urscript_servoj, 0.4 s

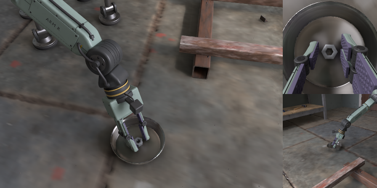R joints -108 -42 63 75 25 -35 -146, 720 -76 41, 47 5 -88, 10 -99 0, 35. Torso joints 315. Camera 1039 -246 653, -56 33 -76, 53 85 -2
servoj([-1.8842, -0.7323, 1.0981, 1.3056, 0.4386, -0.6188, -2.5430])
rq_move(180)
set_torso([0.315])

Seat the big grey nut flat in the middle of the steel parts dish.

servoj([-1.8047, -0.7805, 1.0702, 1.4647, 0.4394, -0.7122, -2.5299])
rq_move(137)
